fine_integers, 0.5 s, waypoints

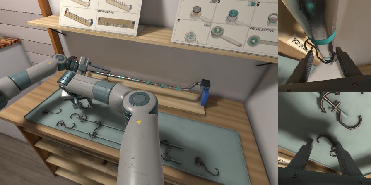R 696 238 21, 40 20 -89, -44 90 0, 60. L 870 175 112, 38 -84 -39, 72 0 70, 60. Base. Camera 196 -205 599, 75 20 -63, 28 -96 3
69609,23820,2104,-6022,26154,1414,6010,86955,17525,11207,16624,10649,-1917,6013,0,0,0

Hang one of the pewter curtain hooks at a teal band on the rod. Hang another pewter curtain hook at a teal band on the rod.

67493,14572,6761,-3081,26733,399,1195,81622,21844,13791,19503,10234,146,6013,3,10,-2
